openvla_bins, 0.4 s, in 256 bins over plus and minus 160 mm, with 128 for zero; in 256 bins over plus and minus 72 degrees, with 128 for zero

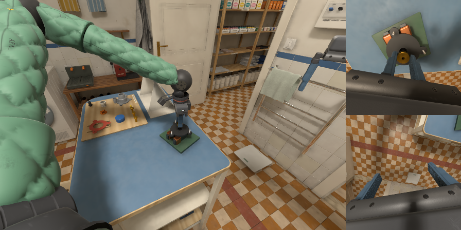R 404 -58 344, 0 81 58, -77 -37 52, 110. L 32 35 656, 0 81 59, -12 -58 80, 29. Base. Head 26 36. Camera 1372, 0 -81 -59

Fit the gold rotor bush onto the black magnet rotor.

128 128 128 128 128 128 255 128 134 132 128 128 128 56 128 128 128 128 128
